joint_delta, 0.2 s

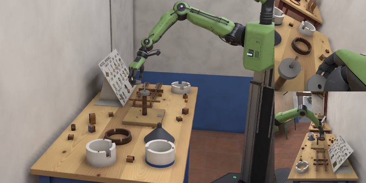R joints -45 125 85 15 113, 557 -456 1004, 6 -2 -100, 97 25 5, 48, tips 15 14 124, 25 76 126, 5 78 125, -10 43 56. Torso joints 710. Base. Camera 1773 1092 1643, -58 -74 -34, -78 62 0

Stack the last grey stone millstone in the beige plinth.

R527514495559468485t500518497i499492499m500491498r500500500 B500500500
